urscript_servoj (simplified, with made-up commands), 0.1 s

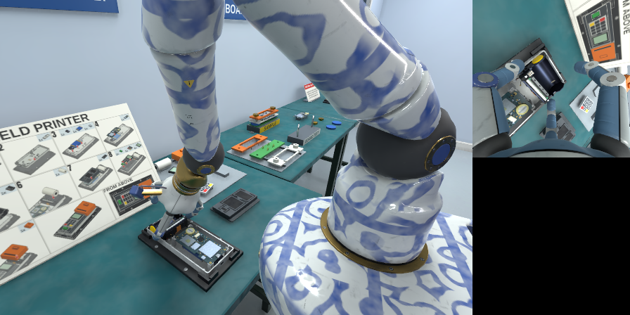R joints -43 46 -40 138 161 27 -65, 485 -10 57, 52 -15 -84, 16 -95 27, 91, tips 0 -55 147, 43 25 147, -49 28 147. Torso joints 578. Base. Camera 149 385 469, 33 -83 -45, -93 -38 2
servoj([-0.7473, 0.8019, -0.6955, 2.4156, 2.8046, 0.4732, -1.1267])
rq_move(91)
set_thumb([0.000, -0.055, 0.147])
set_index([0.043, 0.025, 0.147])
set_middle([-0.049, 0.028, 0.147])
set_torso([0.578])
set_base([0.000, 0.000, 0.0000])

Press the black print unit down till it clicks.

rq_move(95)
set_thumb([0.000, -0.052, 0.147])
set_index([0.046, 0.027, 0.147])
set_middle([-0.046, 0.026, 0.147])
set_base([0.000, 0.000, 0.0001])
